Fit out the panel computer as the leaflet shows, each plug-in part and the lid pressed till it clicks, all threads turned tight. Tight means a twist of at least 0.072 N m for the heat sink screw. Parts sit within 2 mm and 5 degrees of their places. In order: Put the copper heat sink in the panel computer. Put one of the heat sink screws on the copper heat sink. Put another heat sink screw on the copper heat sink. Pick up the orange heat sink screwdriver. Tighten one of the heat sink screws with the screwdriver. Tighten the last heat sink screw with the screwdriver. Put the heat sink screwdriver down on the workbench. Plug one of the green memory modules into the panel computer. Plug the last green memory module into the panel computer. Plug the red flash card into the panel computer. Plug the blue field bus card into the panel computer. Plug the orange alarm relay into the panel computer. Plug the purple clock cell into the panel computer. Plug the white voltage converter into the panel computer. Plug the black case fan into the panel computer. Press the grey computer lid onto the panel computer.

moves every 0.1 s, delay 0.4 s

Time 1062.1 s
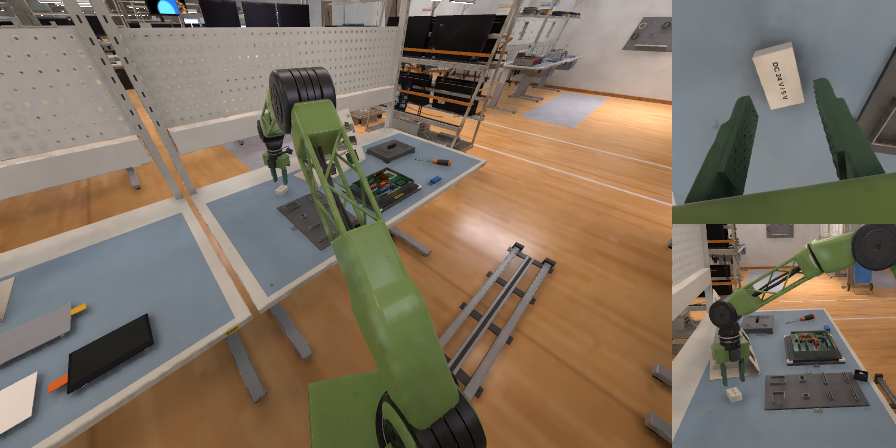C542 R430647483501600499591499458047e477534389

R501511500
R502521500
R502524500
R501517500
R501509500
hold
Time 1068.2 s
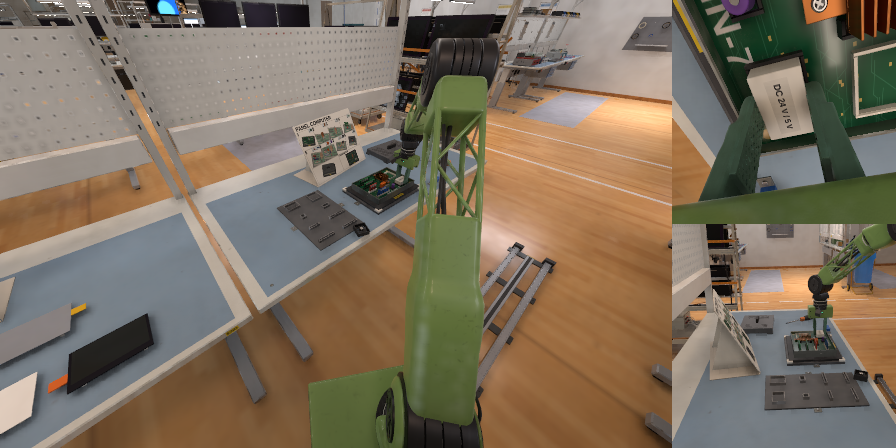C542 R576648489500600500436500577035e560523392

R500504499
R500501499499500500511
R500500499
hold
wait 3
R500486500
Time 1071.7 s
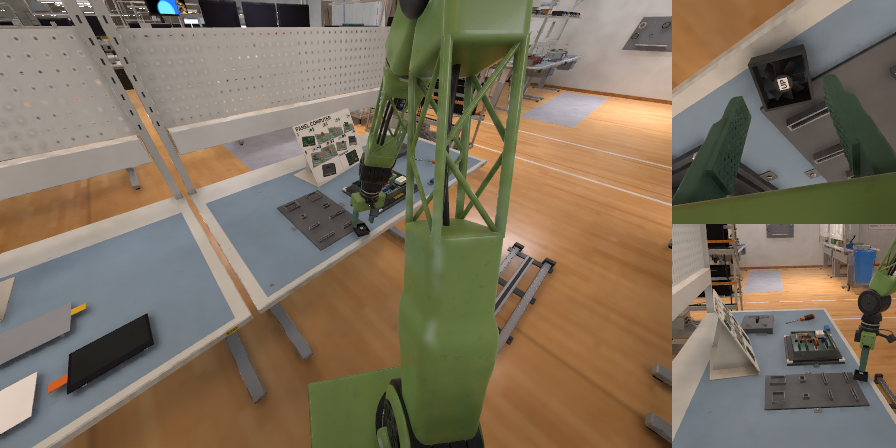C542 R521647411493599508407497462061e531486345

R499509501
hold
hold
R500500500500500500460
R500500500500500500460
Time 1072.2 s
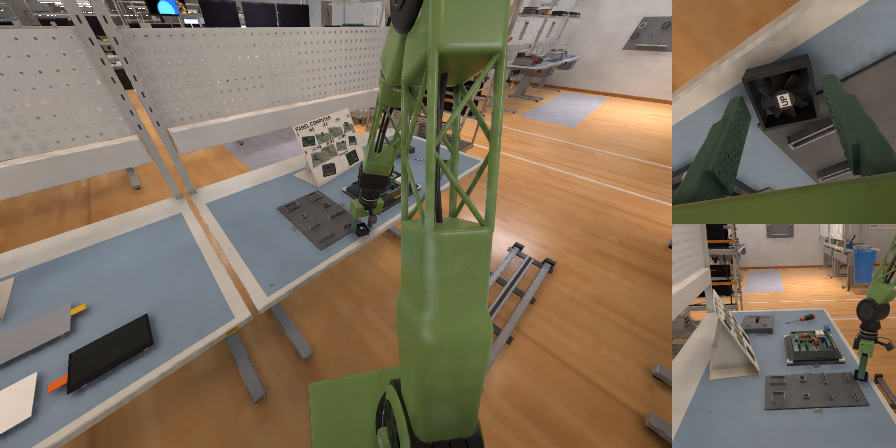C542 R521655412493599508407497462061e530490353

R500500500500500500460
R500500500500500500460
R500500500500500500490
R500500500500500500490
R500500500500500500490
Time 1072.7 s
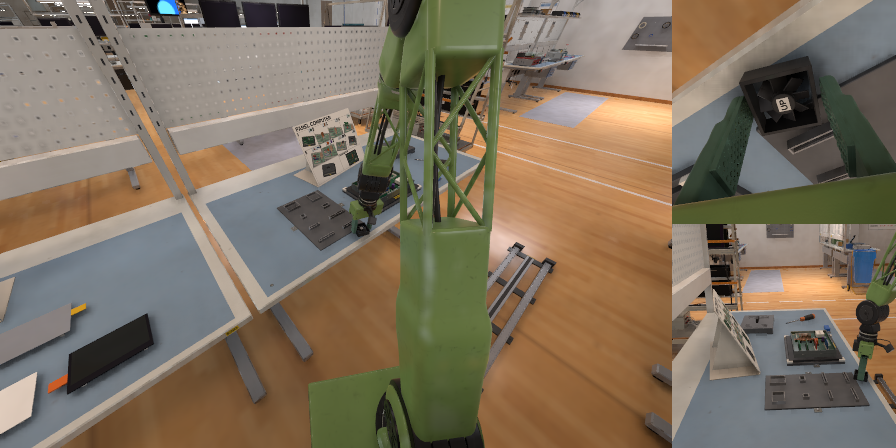C542 R521656412493599508407497462051e530490354

hold
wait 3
R500487500
R500472501
R503459505500498500500
R507456516500495499500
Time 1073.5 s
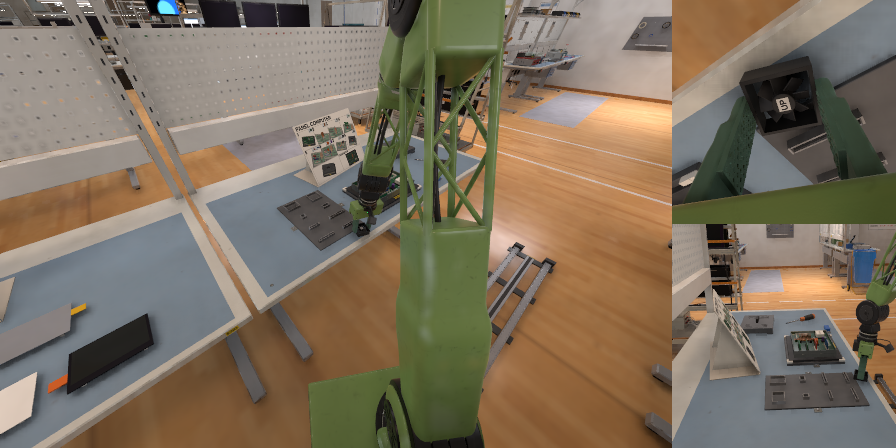C542 R521656412493599508407497462048e530490354

R515463532500487499500
R521475548500479498500
R526487558500472498500
R526493560500467498500
R527495559500464498500
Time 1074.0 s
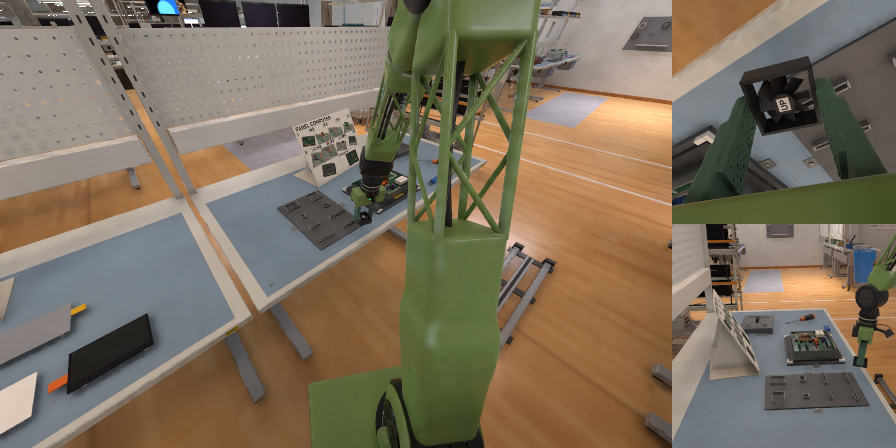C542 R522640415493599508409497459048e532484342

R526496558501462497500
R526496556501462497500
R525496555501462497500
R525497555501462497500
R526495556501462498500
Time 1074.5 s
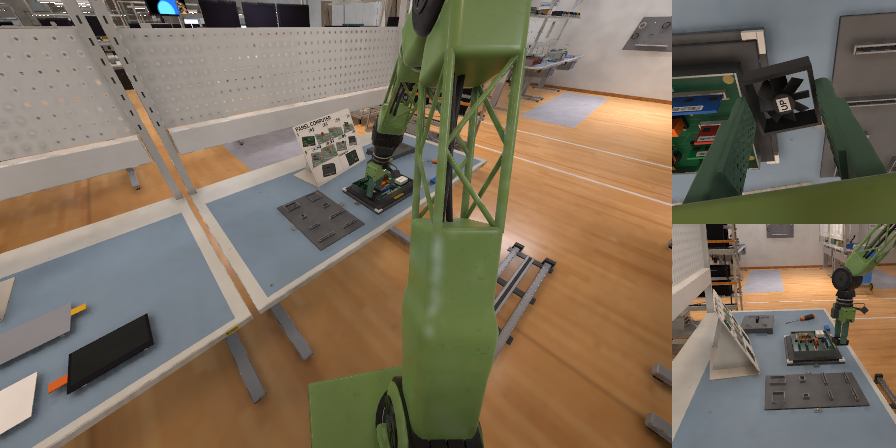C542 R535632444493600503442499418048e539491356

R527496559501463498500
R527497560501464497500
R527500560501468497500
R526507557501473498500
R520522542501481499500
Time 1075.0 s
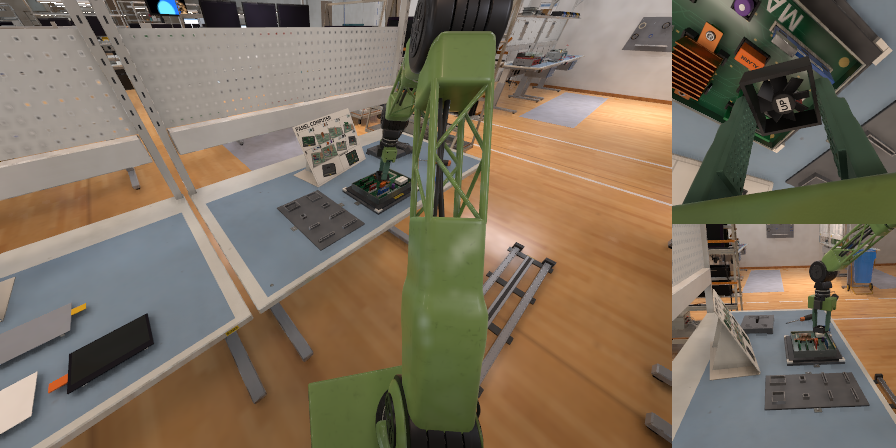C542 R549629474496600500510501401048e546505376

R510533525501489499500
R504532511501495499500
R501524503
R500512500
hold
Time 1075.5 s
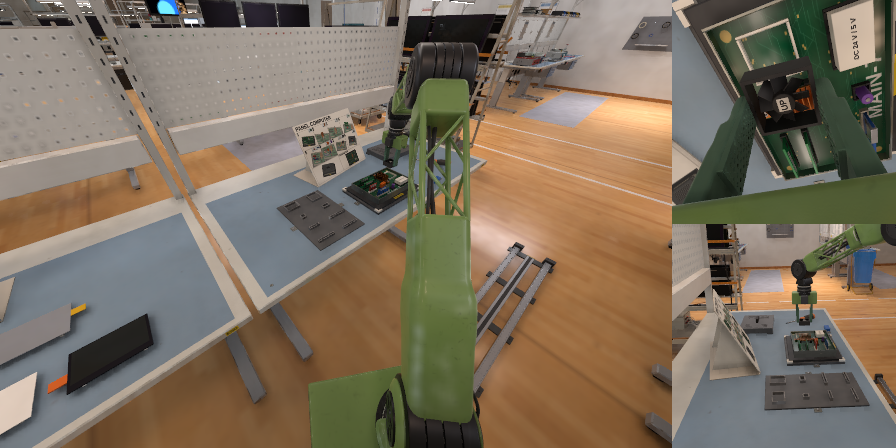C542 R563632503500600499560500420048e552526396

R499501500
hold
R500501500
R500503500
R500506500
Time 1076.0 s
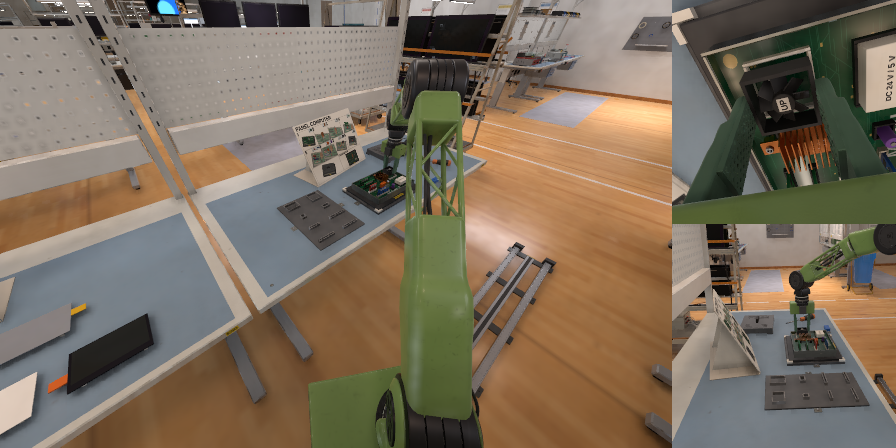C542 R564643506500600500564500423048e553532401

R500508500
R500508499
R500508500
R500508500
R500508500
R500509500
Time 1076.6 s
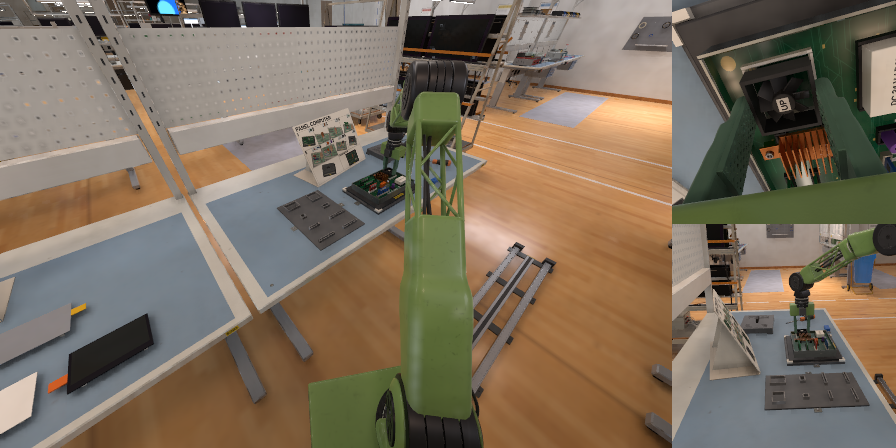C542 R564645506500600500564500423048e553533402

hold
R500509500
hold
hold
R500504500
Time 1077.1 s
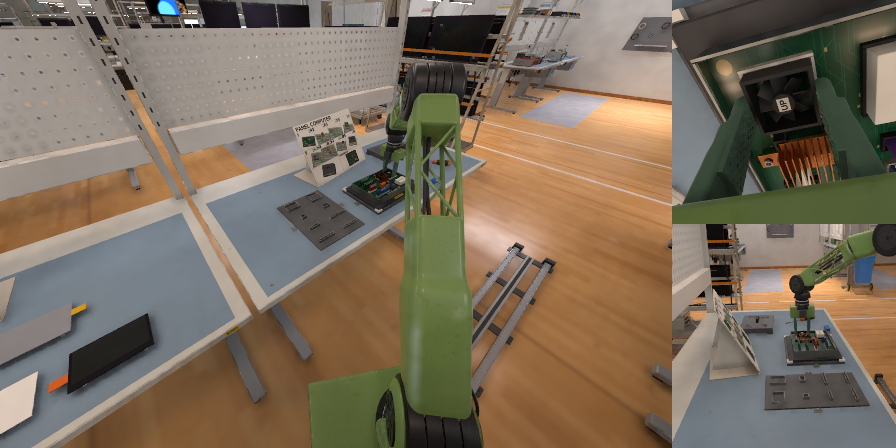C542 R564647506500600500564500423048e553533403

R500501500500500500511
hold
hold
R500499500
hold
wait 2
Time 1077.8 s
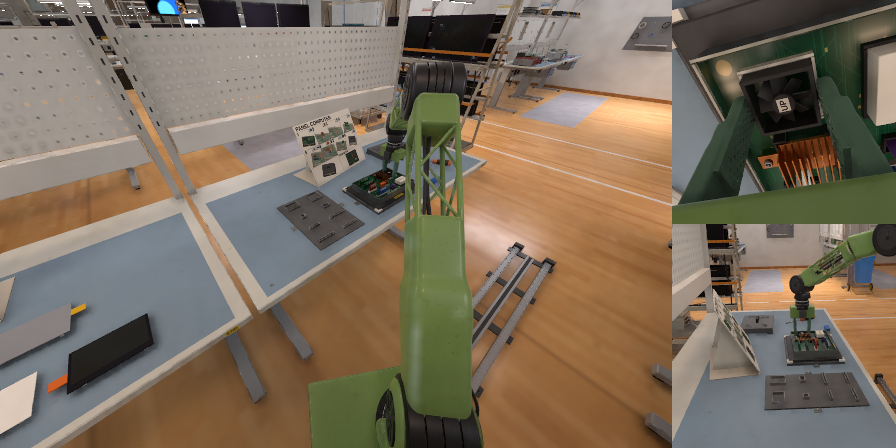C542 R564647506500600501564500423058e553533402

R500487500
R500473500
R500465500
R500470500
R500482500
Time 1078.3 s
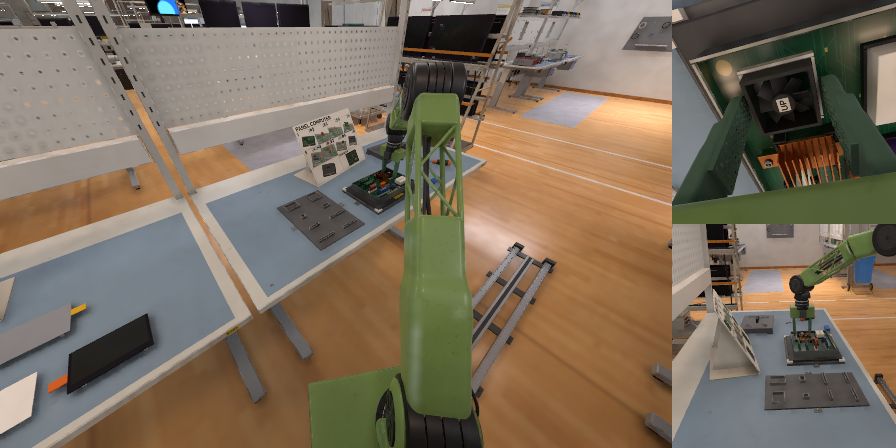C542 R564647506500600500564500423060e553533402

R500493500
hold
hold
B501499500
B503495501
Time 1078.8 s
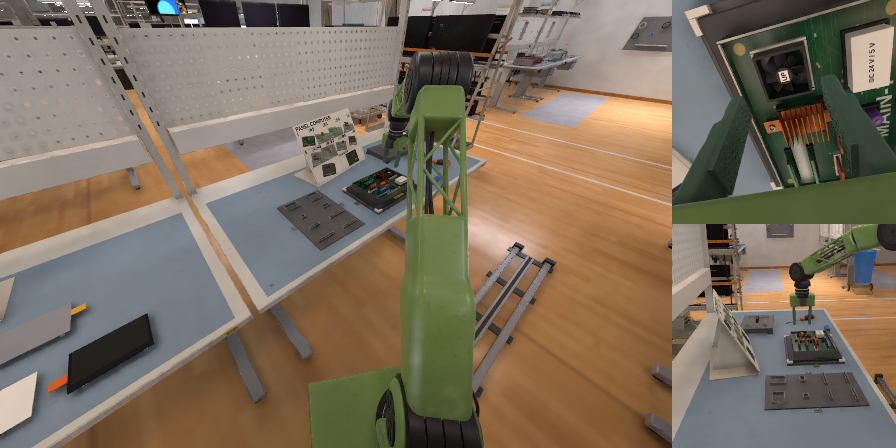C542 R564633506500600501564500423060e552528398

B508487504
B513478507
B518468509
B523461511
B527454513
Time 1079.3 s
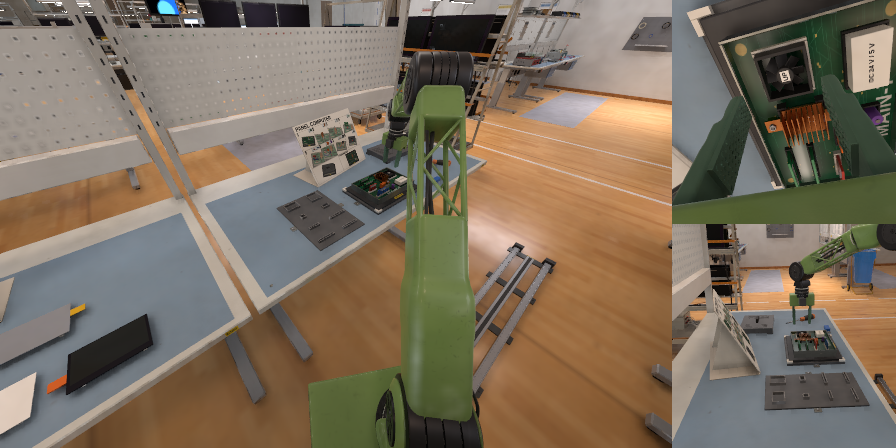C542 R564633506500600501564500423060e553528398

B528448515
B530443516
B531441517
B531440518
B530440517
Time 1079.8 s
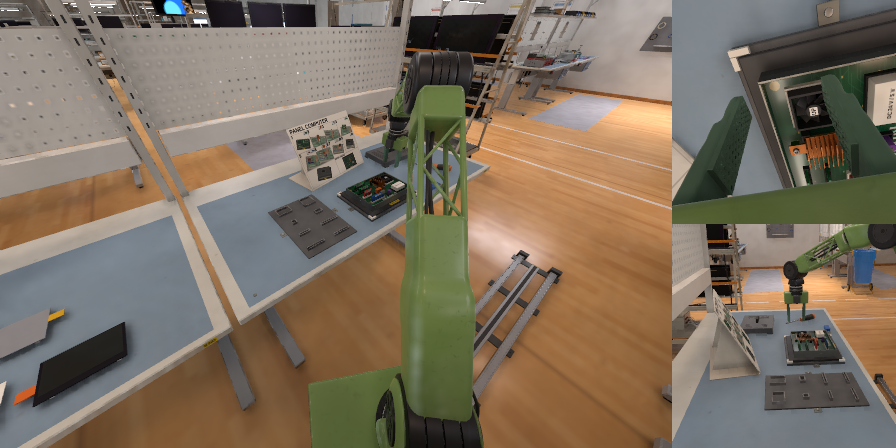C542 R564633506501600500564500423060e553528398

B528442516
B525445515
B521451514
B518457513
B515465510
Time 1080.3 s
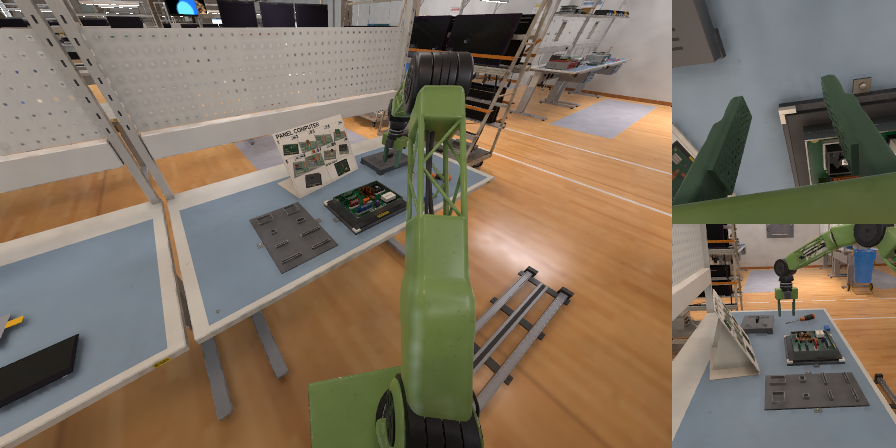C542 R564633506500600500564500423060e553528398

B512473507
B507483505
B502493502
hold
hold
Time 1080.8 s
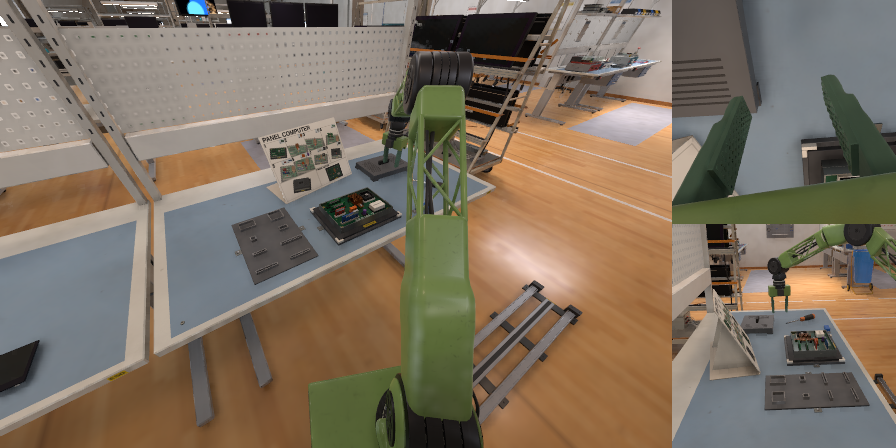C542 R564633506500600500564500423060e552528398

hold
hold
R499492508500501500470
R498487520500502500500
R497492536500505500500
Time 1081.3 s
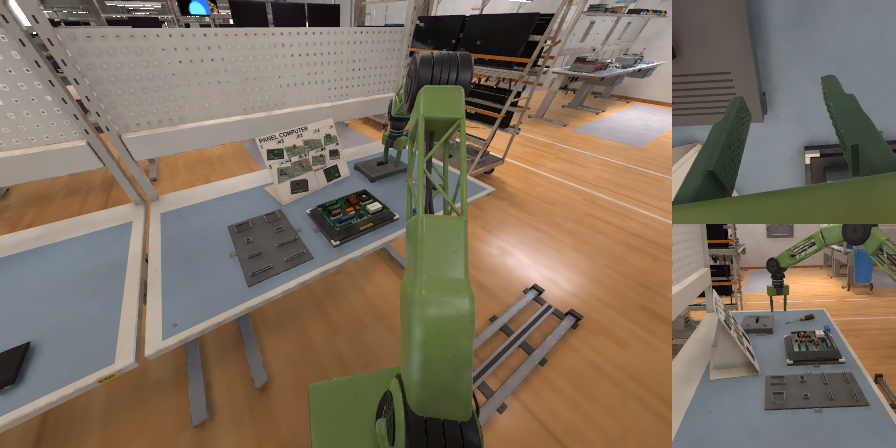C542 R564633506500600500564500423060e552528398

R496501549500509500500
R495507551500510500500
R495507546500508500500
R496507541500507500500
R497513531500505500500
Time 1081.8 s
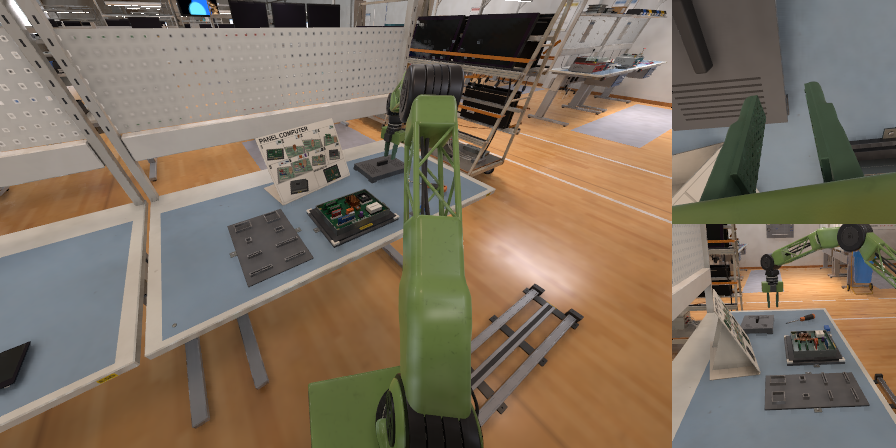C542 R563629517500600500559500419029e552534403

R498516519501503500500
R500509509
hold
hold
hold
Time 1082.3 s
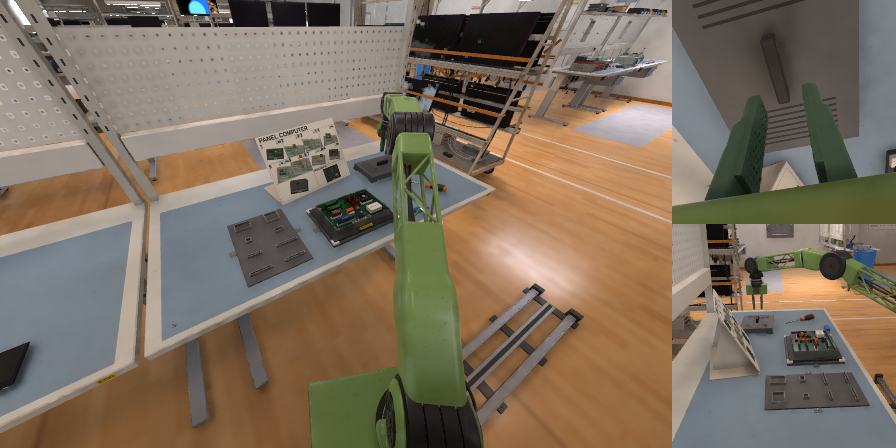C542 R561634537500600499548499412030e551565422

R500511500
R500521499500501501500
R501527499
R501526499
R500523500
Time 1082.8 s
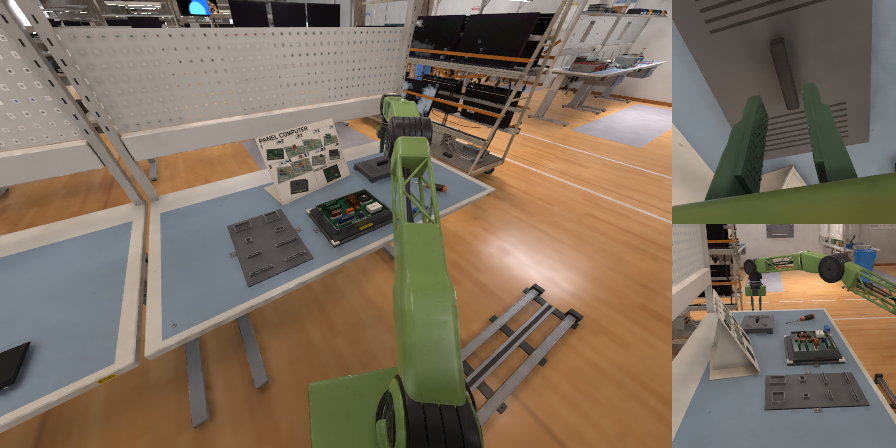C542 R561636539500600500548500412030e551568424

R500517500
R500508500
hold
hold
R500500500499500500470
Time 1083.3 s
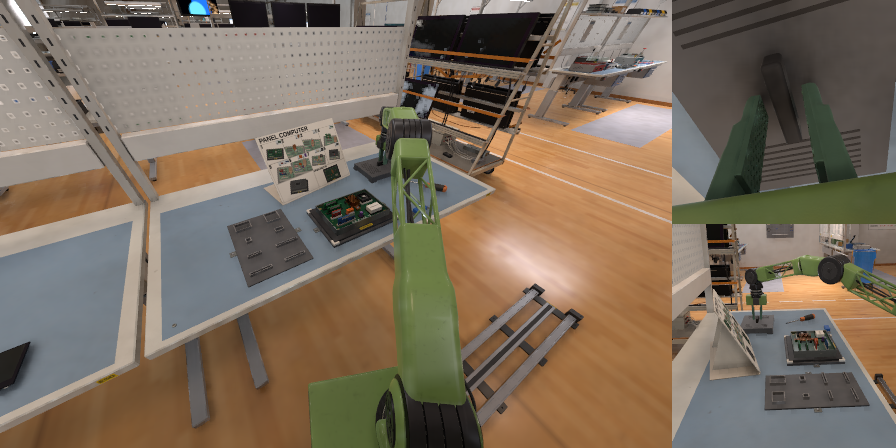C542 R561650539500600500547500412030e552570424

hold
R500500500
hold
hold
hold
hold
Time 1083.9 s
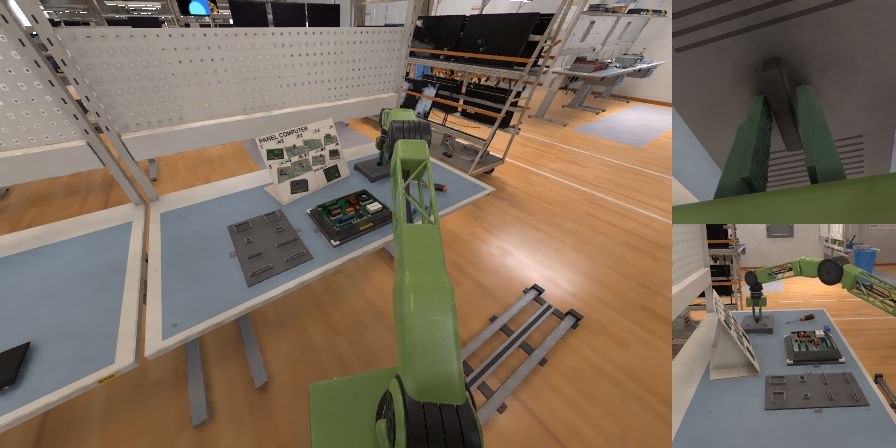C542 R561651538500600499547500412016e552571425

hold
hold
hold
R500498500
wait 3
R499486495
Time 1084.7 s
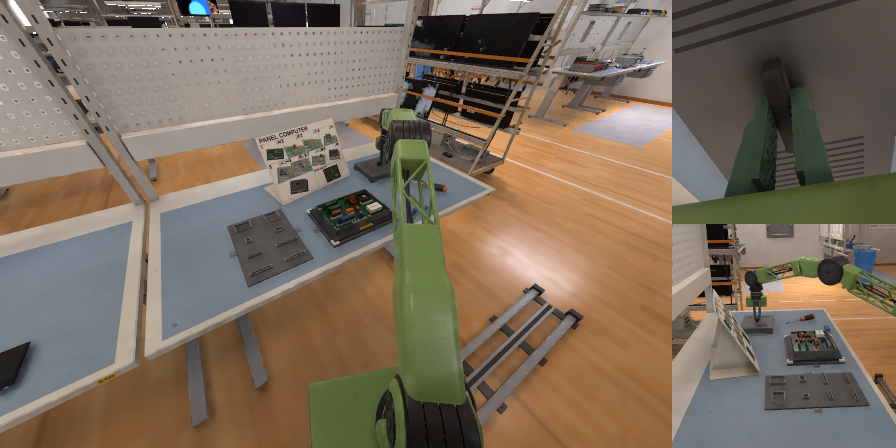C542 R561651538500600499547500412013e552571425

R497473489
R495462477
R492461468
R489462459500499500500
R485468455
R481476450
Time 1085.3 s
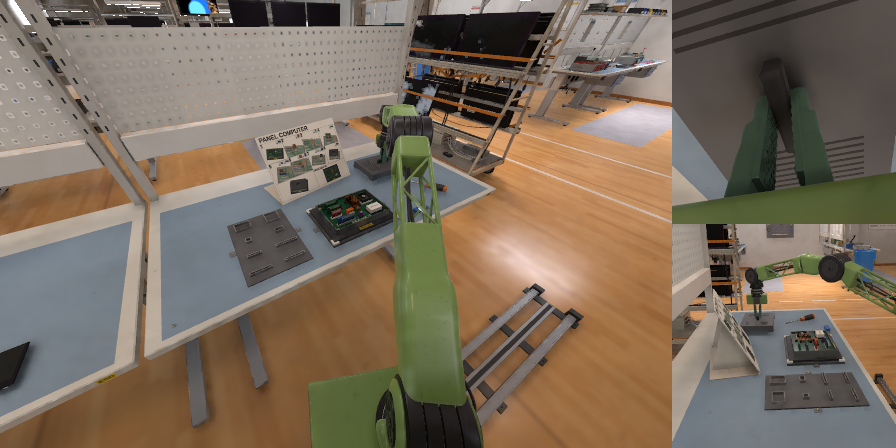C542 R561645536500600500547500412013e552566423

R475482444
R471489440500499500500
R469494439
R468497438499499500500
R468498438
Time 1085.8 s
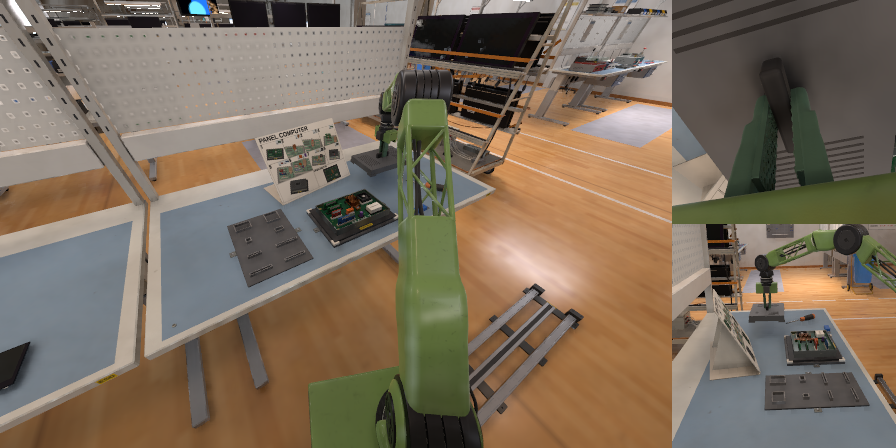C542 R554628515500600500548500412013e547534403

R468499438499499500500
R468498439
R468498439499499500500
R468499439
R468500441499499500500
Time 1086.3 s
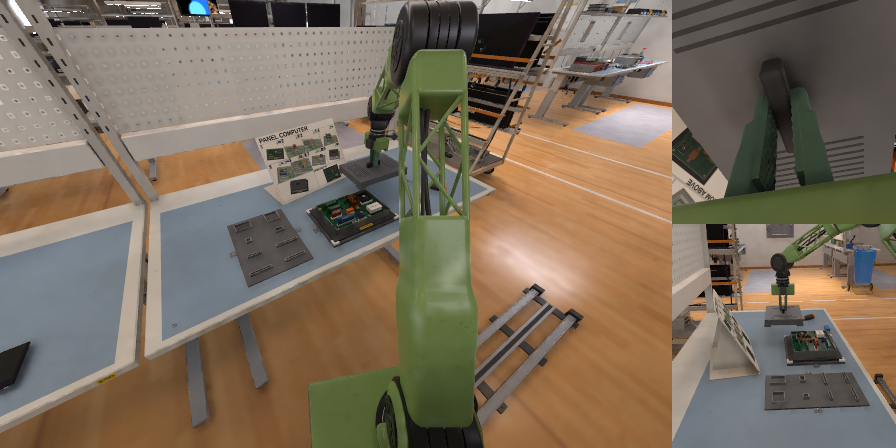C542 R538626482500600501549500413013e538508379

R471501446
R477504456
R486509473
R493511488
R497507497
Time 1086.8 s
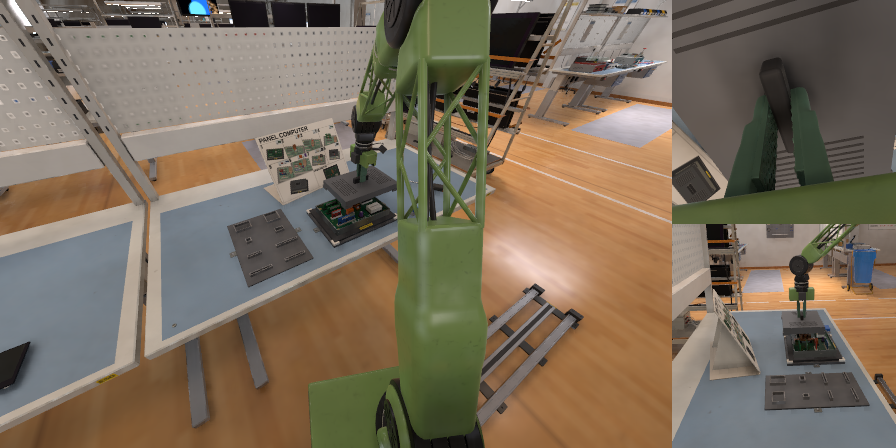C542 R520626449500600500550500413013e529493357

hold
hold
hold
hold
hold
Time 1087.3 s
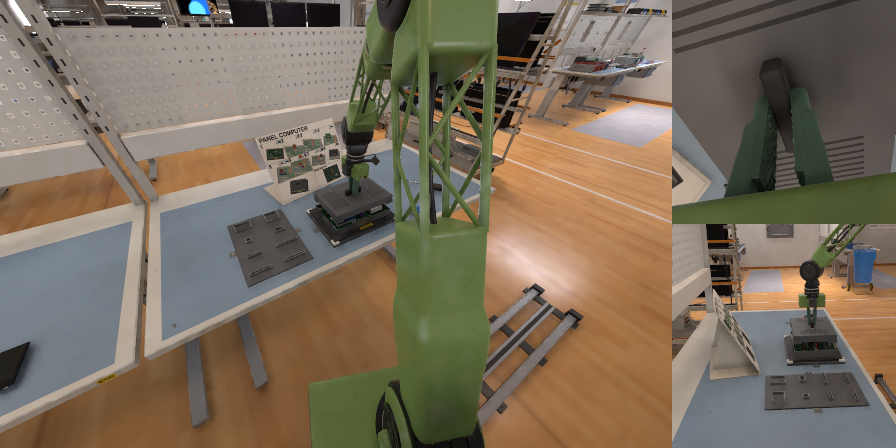C542 R513630435500600500550500414013e526489351

R500500500
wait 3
R501506501
R502513501500499501500
R501516501
R501512499
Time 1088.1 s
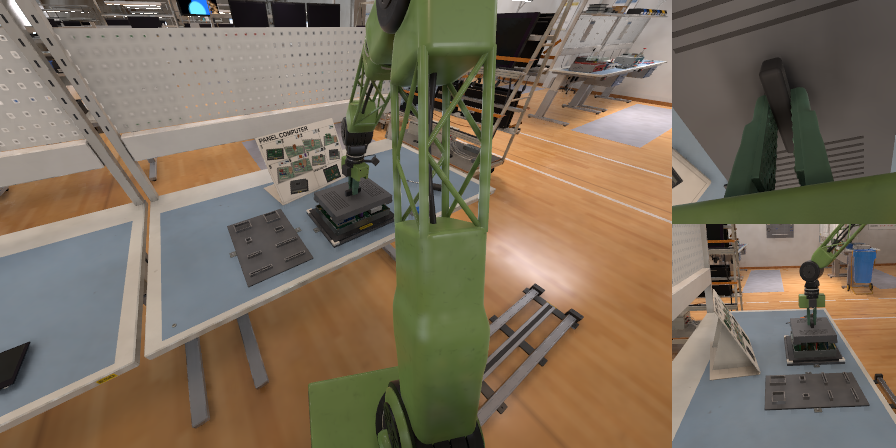C542 R513630436500600500550500414013e526489351

R500510500
R500508500
R500508500
R500507499
R500507500
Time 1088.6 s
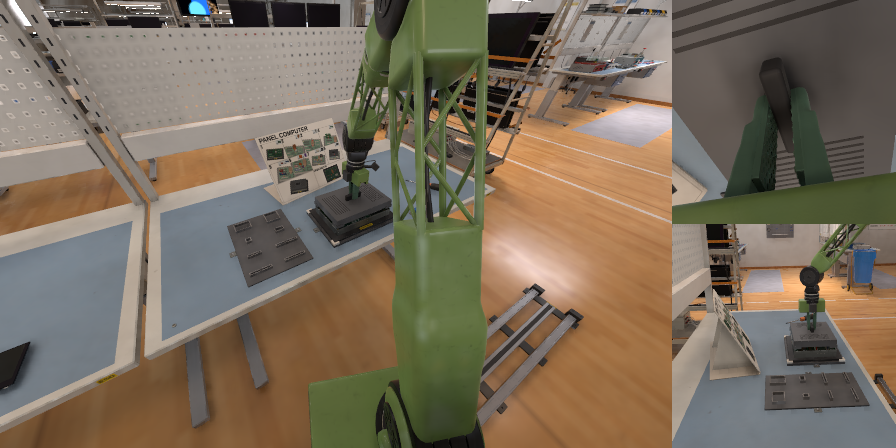C542 R514636436499600500551500414013e526491355

R500507500
R500508500
hold
hold
R500504500
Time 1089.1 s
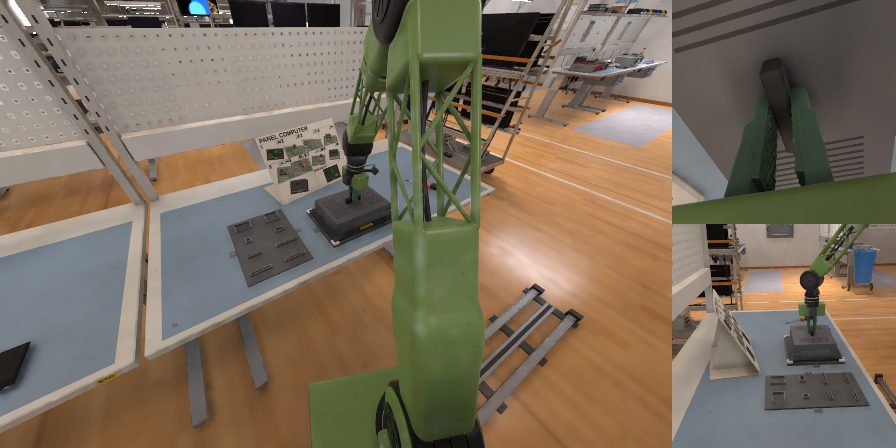C542 R514640436499600500551500414013e525493357

R500501500499500500510
hold
R500500500500500500500
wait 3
R500487500
R501472500500500500540
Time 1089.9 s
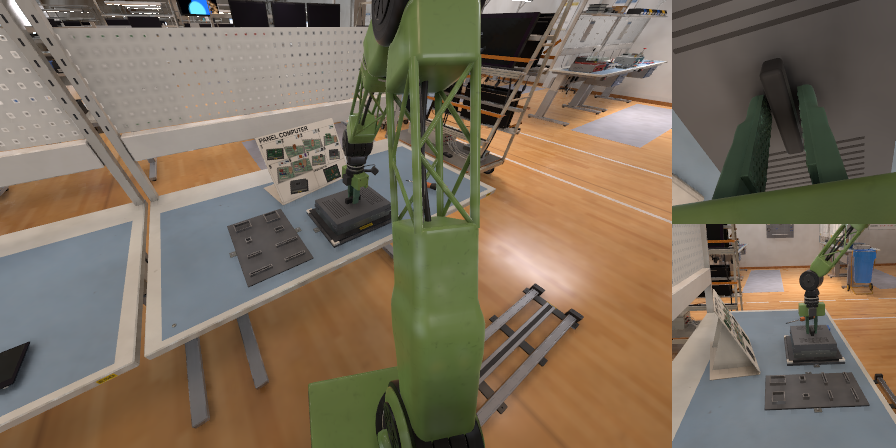C542 R514640436499600499551500414023e525493357

R502457496500500500540
R504450494500500500540
R507449489500500500540
R508455487500500500540
R507467488500500500540
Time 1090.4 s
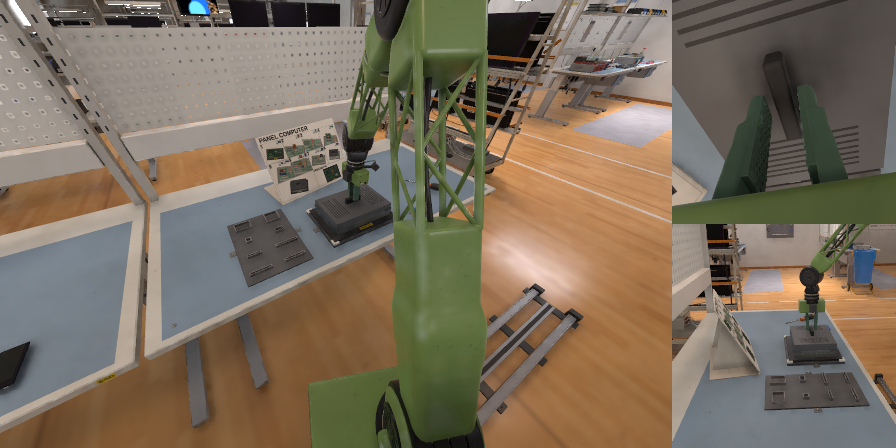C542 R514634436499600499551500414023e526491354

R505478491499500500540
R502490496499500500539
hold
hold
hold
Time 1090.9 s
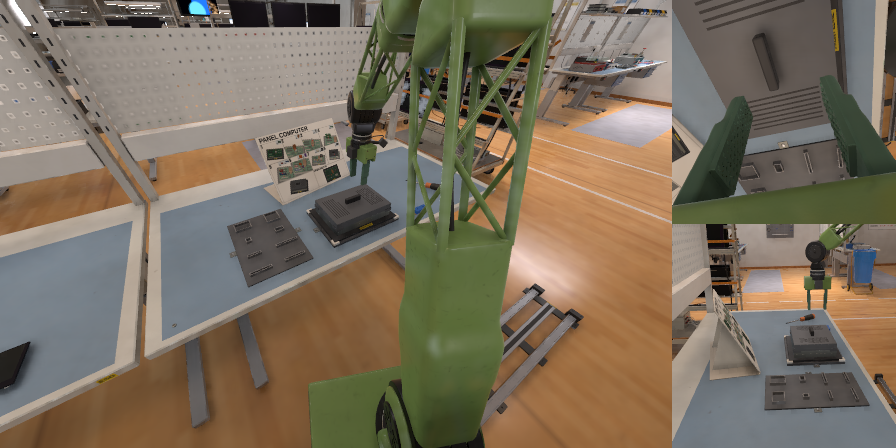C542 R517610430499600500551500414065e530481336

hold
hold
hold
hold
hold
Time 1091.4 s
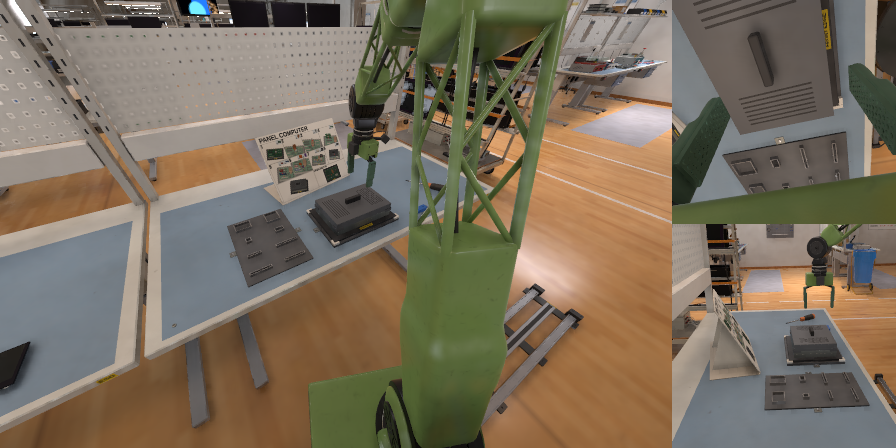C542 R517607429499600499551500414104e530480334

hold
hold
hold
hold
hold
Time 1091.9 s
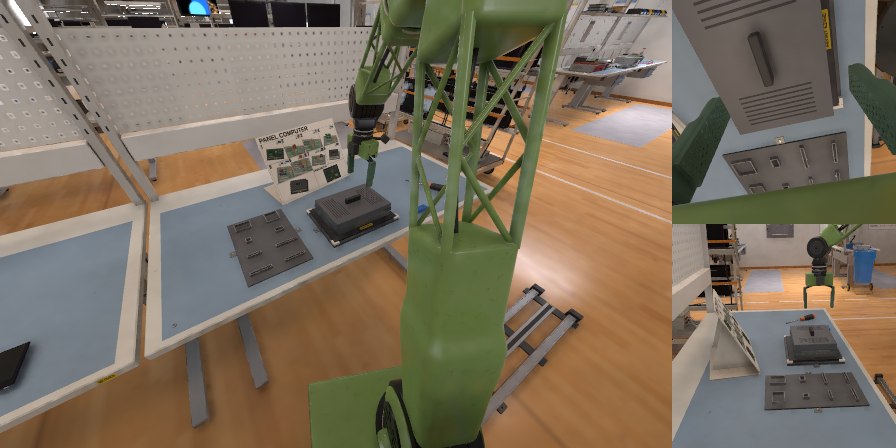C542 R517607429499600499551500414104e530480334

hold
hold
hold
hold
hold
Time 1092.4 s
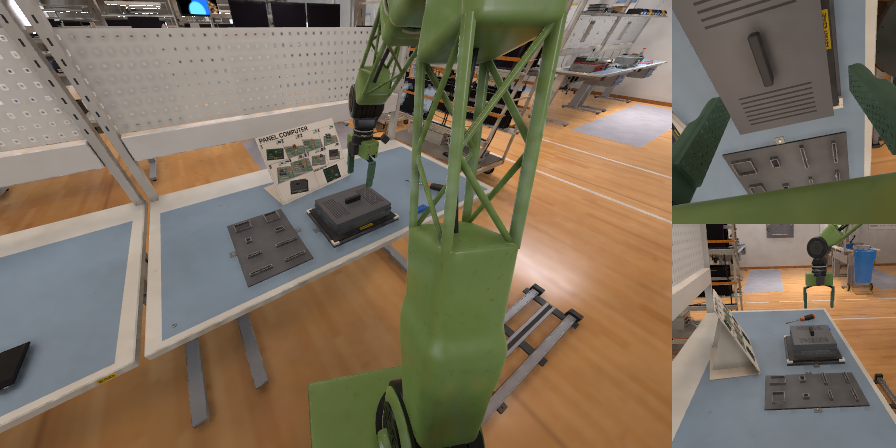C542 R517607429499600499551500414104e530480334

done
